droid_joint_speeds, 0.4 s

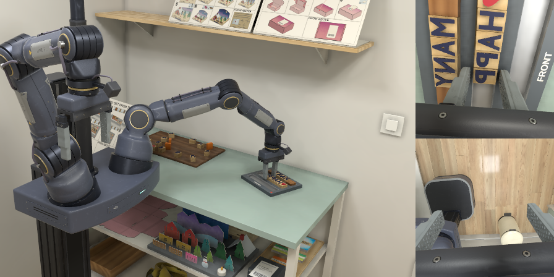R joints 12 6 3 65 -21 105 -15, 388 -402 501, 0 0 -100, 0 -100 0, 110. L joints 31 62 -46 57 33 56 -93, 422 639 31, 0 0 -100, -44 -90 0, 38. Torso joints 580. Base. Camera 1079 -1089 892, -46 81 -36, 86 51 5

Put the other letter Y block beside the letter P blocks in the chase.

[0.00, 0.00, 0.00, 0.00, 0.00, 0.00, 0.00, 0.00, -0.05, -0.12, -0.03, 0.04, -0.05, 0.07, 0.01, 0.66, 0.000, 0.000, 0.000, 0.000]
